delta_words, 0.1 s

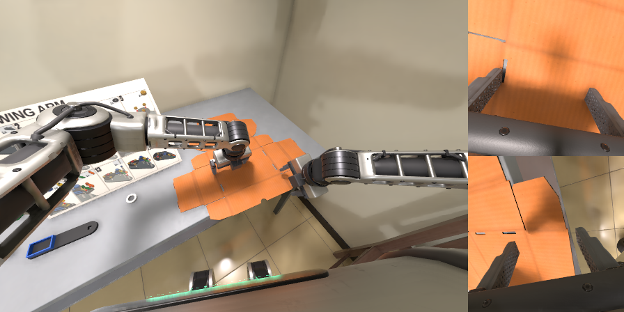R 185 460 260, -16 92 36, 38 40 -84, 75. L -17 477 333, -11 96 24, 91 0 41, 110. Base. Head -8 52. Camera 494, 0 78 62, 100 0 0

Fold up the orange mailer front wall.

R down 19 away 6 tipaway 2 cw 1 tipleft 1 L left 4 down 17 near 5 tipnear 1 cw 1 open 1 B500500500
